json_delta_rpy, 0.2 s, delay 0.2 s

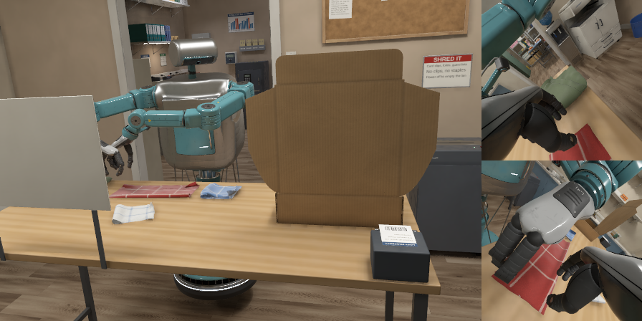R 542 -192 96, 0 3 -100, -3 100 3, 39, tips 15 20 124, 21 74 126, 4 74 126. L 451 -201 98, -1 1 -100, -10 99 1, 39, tips 15 -20 125, 21 -74 125, 4 -74 126. Base. Camera 1883 725 536, -93 -27 -27, -26 96 -7

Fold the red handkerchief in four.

{"right": {"position": {"x": 3.3, "y": -1.6, "z": -17.7}}, "left": {"position": {"x": 1.4, "y": -0.4, "z": -17.7}, "rotation": {"roll": -0.7, "pitch": -0.6, "yaw": 0.0}}}
